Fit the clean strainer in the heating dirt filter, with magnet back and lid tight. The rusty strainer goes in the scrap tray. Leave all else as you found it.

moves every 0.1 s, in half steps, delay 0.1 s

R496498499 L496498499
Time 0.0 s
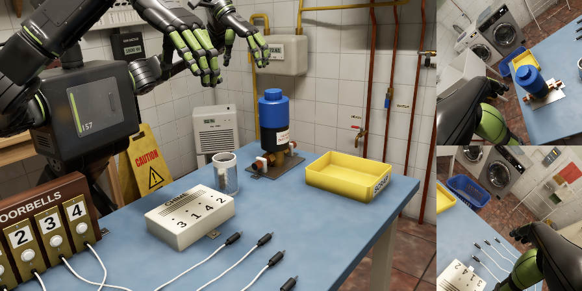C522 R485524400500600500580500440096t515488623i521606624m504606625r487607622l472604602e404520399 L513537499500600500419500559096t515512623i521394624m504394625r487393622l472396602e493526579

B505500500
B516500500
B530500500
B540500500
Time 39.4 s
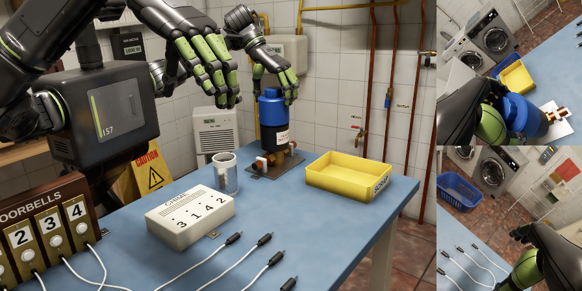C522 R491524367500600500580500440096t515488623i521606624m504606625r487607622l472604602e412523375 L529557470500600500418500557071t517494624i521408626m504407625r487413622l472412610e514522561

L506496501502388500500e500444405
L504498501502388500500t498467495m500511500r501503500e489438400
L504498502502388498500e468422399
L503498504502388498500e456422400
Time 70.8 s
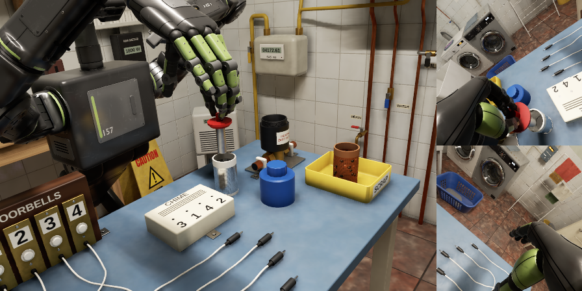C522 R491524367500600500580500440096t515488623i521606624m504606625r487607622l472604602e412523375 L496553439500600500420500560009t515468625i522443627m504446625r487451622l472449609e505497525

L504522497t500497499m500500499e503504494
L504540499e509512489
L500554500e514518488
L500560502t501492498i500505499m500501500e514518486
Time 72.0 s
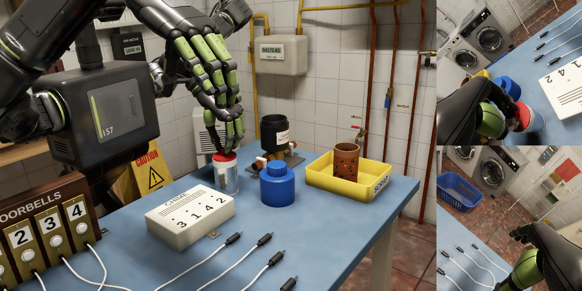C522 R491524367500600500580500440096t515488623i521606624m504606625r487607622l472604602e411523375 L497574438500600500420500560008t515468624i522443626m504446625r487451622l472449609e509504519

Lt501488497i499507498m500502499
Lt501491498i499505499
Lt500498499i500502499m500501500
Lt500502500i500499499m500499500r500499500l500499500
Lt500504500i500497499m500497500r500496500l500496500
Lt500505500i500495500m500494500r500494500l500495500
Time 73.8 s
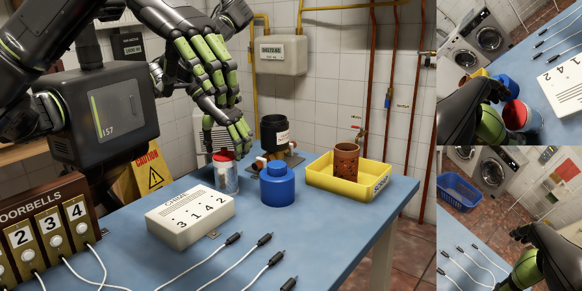C522 R491524367500600500580500440096t515488623i521606624m504606625r487607622l472604602e412523375 L496578439500600500420500560072t515497624i521410625m503410626r488409621l473411609e509505518

L498514502
hold
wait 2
Lt500488500i500514501m501512500r500512500l499510500
hold
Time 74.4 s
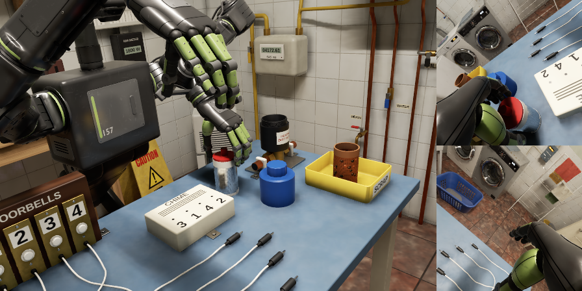C522 R491524367500600500580500440096t515488623i521606624m504606625r487607622l472604602e412523375 L496581439500600500420500560072t515497624i521410625m503410626r488409621l473411609e510506517

Lt500489500i500512500m500512500r500512500l500509499
Li500497500m500512500r500512500l500509499
Lt501494499i499504499m500501499r500505500l500503500
Lt501485498i499509498m500501498
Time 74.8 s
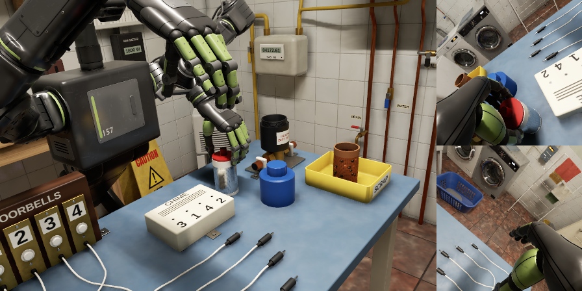C522 R491524367500600500580500440096t515488623i521606624m504606625r487607622l472604602e412523375 L496581439500600500420500560052t515488625i521420626m504422626r488425622l473424609e510506517

Lt501478496i500512498m500504497l500498500
hold
L500486502t501478496i500514498m500509498r500502500l500502500
L500468502
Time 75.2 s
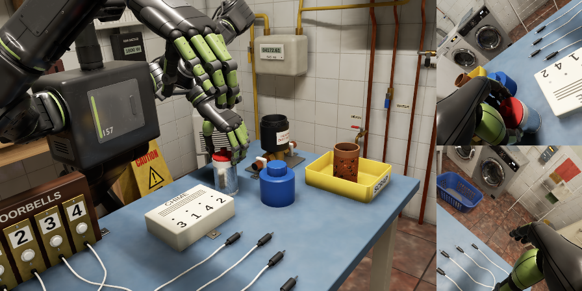C522 R491524367500600500580500440096t515488623i521606624m504606625r487607622l472604602e412523375 L496581439500600500420500560050t515485624i521420625m504421625r488426621l472424609e510506517

L503444504m501509499e487476523
L509418511e483468536
L519404523e488474551
L532404534500498500500e492482563
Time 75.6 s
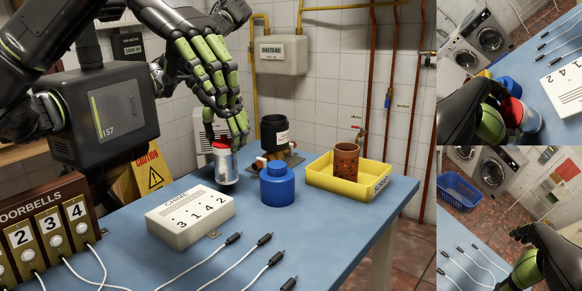C522 R491524367500600500580500440096t515488623i521606624m504606625r487607622l472604602e412523375 L497570440500600500420500560049t515486624i522421625m504421626r488428621l472426609e508502522

L545414544e495492568
L552420549
L557428556
L559434560500498500500
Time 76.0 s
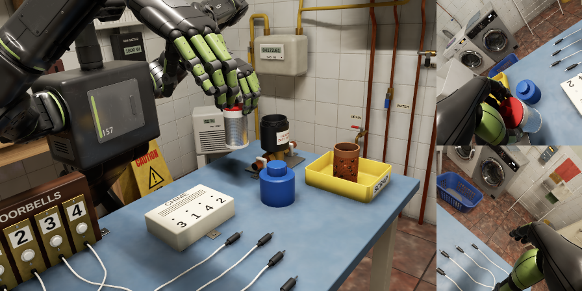C522 R491524367500600500580500440096t515488623i521606624m504606625r487607622l472604602e411523375 L506551448500600500419500559049t515486624i522421625m504421626r488428621l472426609e507500537

L563442562
L566452565e498520560
L567468563500498498500e497522556
L559490556e502528549
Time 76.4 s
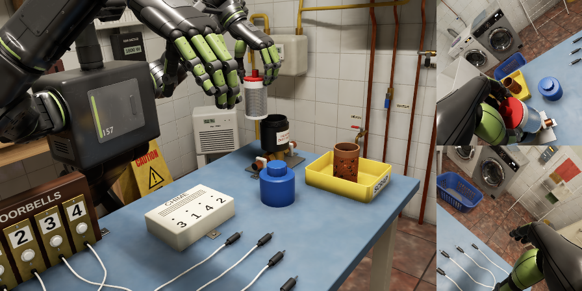C522 R491524367500600500580500440096t515488623i521606624m504606625r487607622l472604602e411523375 L520540462500600500419500559049t515486624i522421625m504421626r488428621l472426609e507504551

L541510541e506528535
L520524521e505522521
L505524507e505514509
L498512500e502504502
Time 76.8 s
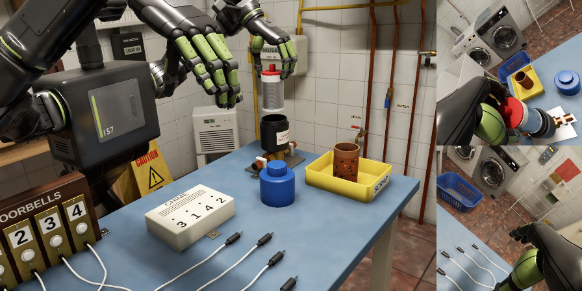C522 R491524367500600500580500440096t515488623i521606624m504606625r487607622l472604602e412523375 L530541471500600500419500558049t515486624i522421625m504421626r488428621l472426609e508510559

hold
hold
hold
hold
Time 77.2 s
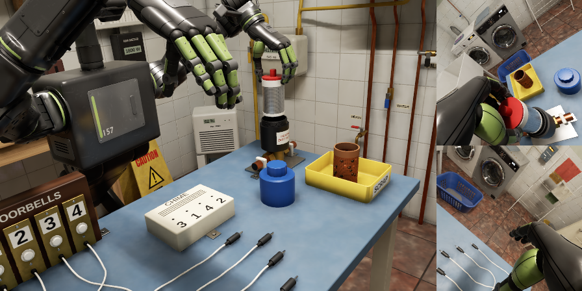C522 R491524367500600500580500440096t515488623i521606624m504606625r487607622l472604602e412523375 L530543471500600500419500558049t515486624i522421625m504421626r488428621l472426609e508510560

hold
hold
L496496499
hold
Lt502479497m500509498
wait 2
L498506500
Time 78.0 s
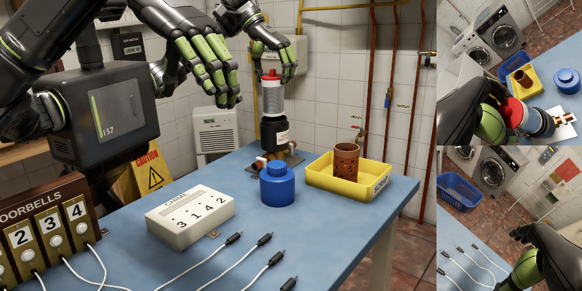C522 R491524367500600500580500440096t515488623i521606624m504606625r487607622l472604602e412523375 L530543471500600500419500558049t515486624i522421625m504421626r488428621l472426609e508510560

L500516500
L500522500
L500526500
L498540502
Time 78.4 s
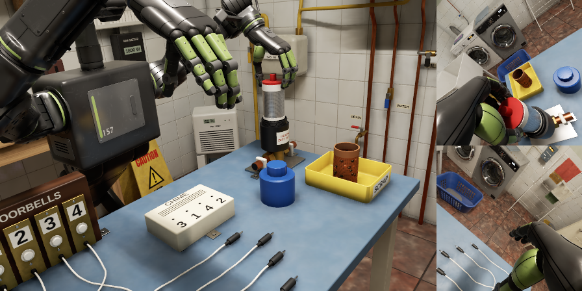C522 R491524367500600500580500440096t515488623i521606624m504606625r487607622l472604602e412523375 L530547470500600500419500558049t515486624i522421625m504422626r488428621l472426609e509512560

L498554502
L498556502
L498554502e508518503
L498540500e504510502
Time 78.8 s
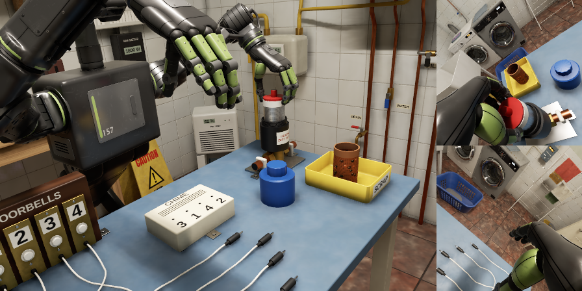C522 R491524367500600500580500440096t515488623i521606624m504606625r487607622l472604602e412523375 L530558471500600500419500558049t515486624i522421625m504422626r488428621l472426609e511516561

L498524500e504506501
L498510500
hold
hold
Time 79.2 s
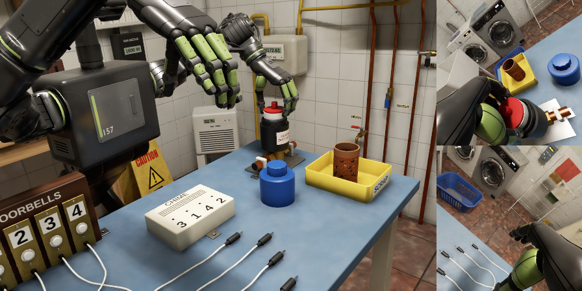C522 R491524367500600500580500440096t515488623i521606624m504606625r487607622l472604602e411522375 L530565470500600500419500558049t515486624i522421625m504422626r488428621l472426609e512518561

hold
L498500502t501489499i499507500m500504499
Lt500499500i500500501m500500501
Lt500502500i500498500m500498500r500498500l500498500
Lt500504500i500496500m500496500r500495500l500495500
Lt500510499i500490499m500490499r500483500l500487500
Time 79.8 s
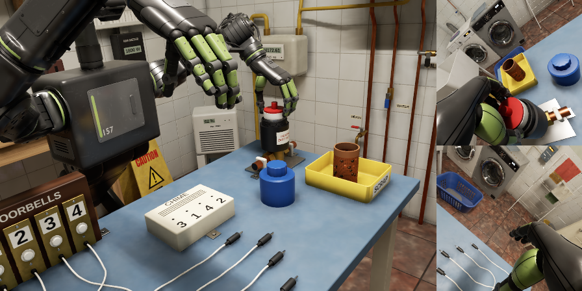C522 R491524367500600500580500440096t515488623i521606624m504606625r487607622l472604602e411523375 L530565470500600500419500558054t515488624i522419626m504420626r488427621l472425609e512518561

Lt500521499i500480499m500480499r500479501l500479497
Lt500518500i500482500m500481500r500479501l500481495
Lm500488500r500485499
Li499498500r500491499l500493497
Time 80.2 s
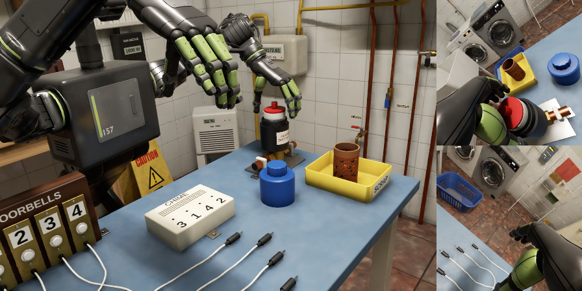C522 R491524367500600500580500440096t515488623i521606624m504606625r487607622l472604602e411523375 L530565471500600500419500558094t515508624i522398625m504399626r488403623l472403606e512518561

Ll500498499
Ll500499500
L498496500l500499499
L498488500
L498474500
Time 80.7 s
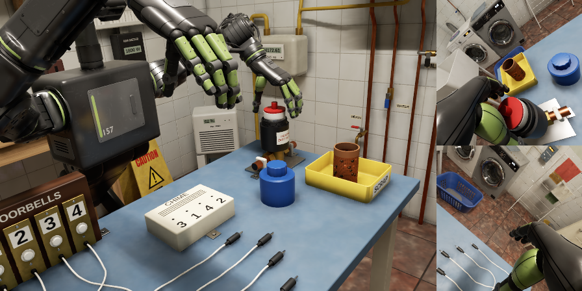C522 R491524367500600500580500440096t515488623i521606624m504606625r487607622l472604602e411523375 L530565471500600500419500558096t515509624i521397625m504397626r488397622l472399604e512518561

L496460499500498500500l500499500
L496450498
L494452481500498500500
L491468457500496500500
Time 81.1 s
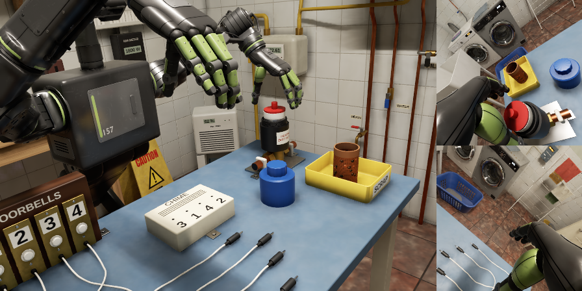C522 R491524367500600500580500440096t515488623i521606624m504606625r487607622l472604602e411523375 L530559470500600500418500557096t515509624i521398625m504397626r488397622l472397603e511515561

L490486432500496500500e503462432
L488500416500494500500
L486510407500494500500
L486520407500494500500
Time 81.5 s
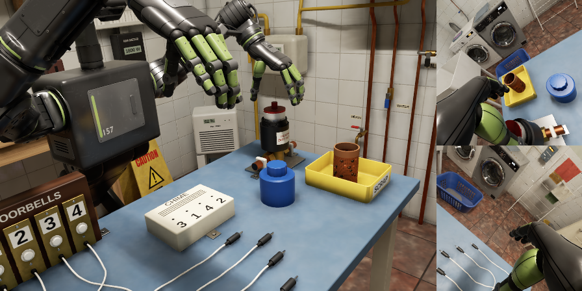C522 R491524367500600500580500440096t515488623i521606624m504606625r487607622l472604602e412523375 L529554457500600500416500554096t515509624i521398625m504397626r488397622l472398603e511508547

L487530412498492500500
L486538416498492500500e498500407
L489548424498494498500e495506415
L490558436498496498500
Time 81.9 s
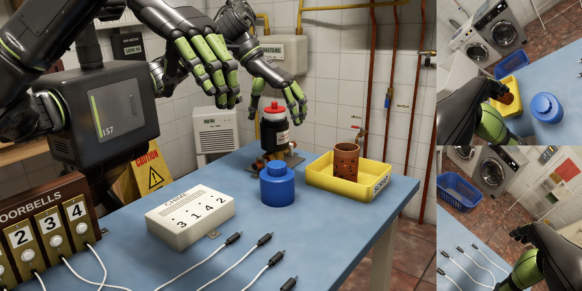C522 R491524367500600500580500440096t515488623i521606624m504606625r487607622l472604602e411523375 L526560437500600500413499550096t515509624i521398625m504397626r488397622l472398603e512506525

L493556459498496500500
L498544482
L500528498
L498512504
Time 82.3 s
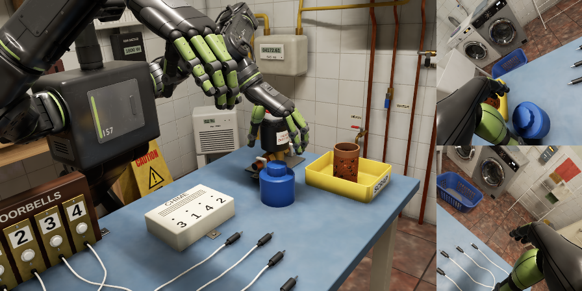C522 R491524366500600500580500440096t515488623i521606624m504606625r487607622l472604602e411523375 L525571427500600500412500547096t515509624i521398625m504397626r488397622l472398603e512511514

hold
hold
hold
hold
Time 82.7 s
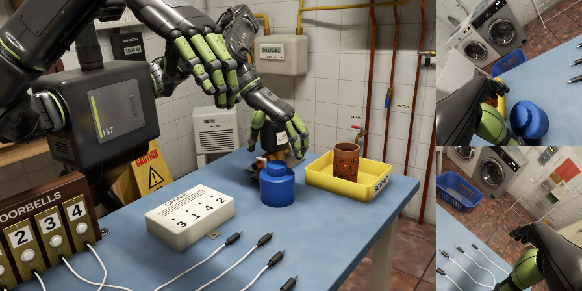C522 R491524367500600500580500440096t515488623i521606624m504606625r487607622l472604602e411523375 L525574427500600500412500547096t515509624i521398625m504397626r488397622l472398603e512511514

hold
L502498502
hold
L499498504
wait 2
L500514502
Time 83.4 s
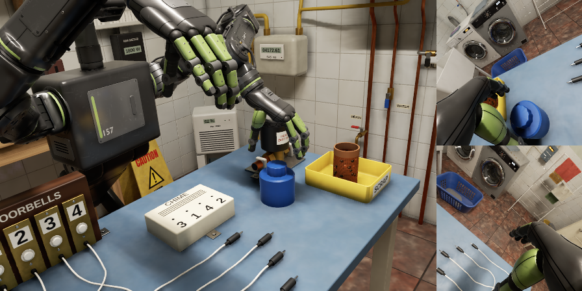C522 R491524367500600500580500440096t515488623i521606624m504606625r487607622l472604602e411523375 L525574427500600500412500547096t515509624i521398625m504397626r488397622l472398603e512511514

L500534502
L500554502e506518487
L498562502
L498552502
